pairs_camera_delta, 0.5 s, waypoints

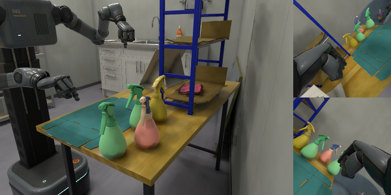R -266 4 761, 65 76 0, 66 -57 -49, 0, tips 23 44 81, 24 48 124, 6 44 75, -13 40 67. L -114 -291 1147, 5 95 29, -66 -19 73, 0, tips 23 -44 81, 23 -47 124, 6 -44 75, -13 -40 67. Base. Camera 413, -1 -94 -34

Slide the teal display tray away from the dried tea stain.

R: position x=+1 y=+73 z=+27 rotation rx=+0.0 ry=-0.7 rz=+0.3 thumb thumb_x=+0 thumb_y=+0 thumb_z=+0 index index_x=+0 index_y=-1 index_z=+0 middle middle_x=+0 middle_y=+0 middle_z=+0 ring ring_x=+0 ring_y=+0 ring_z=+0 | L: position x=+31 y=+171 z=-43 rotation rx=-23.0 ry=+1.1 rz=-14.9 thumb thumb_x=+0 thumb_y=-1 thumb_z=+0 index index_x=+0 index_y=+0 index_z=+0 middle middle_x=+0 middle_y=+0 middle_z=+0 ring ring_x=+0 ring_y=+0 ring_z=+0
